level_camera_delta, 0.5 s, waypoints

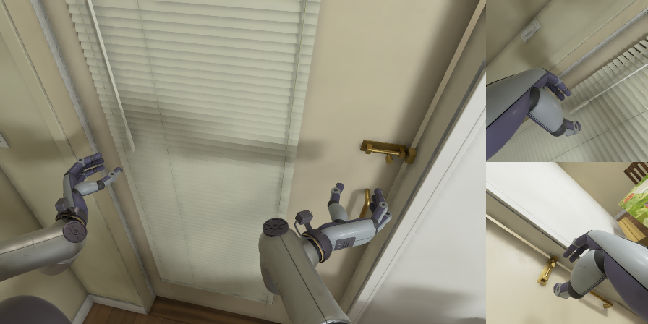R 255 532 471, 31 1 95, 95 -1 -31, 61, tips 16 13 137, 26 90 138, 5 90 138, -15 90 134. L -349 585 609, 58 0 81, 81 0 -58, 60, tips 16 -13 137, 26 -89 138, 5 -90 138, -15 -90 134. Camera 1776, 1 68 73, 100 -1 0

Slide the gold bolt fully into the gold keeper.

R498500497500500500499t500500500i500500500m500500500r500500500 L499500500500500500499t500500500i500500500m500500500r500500500
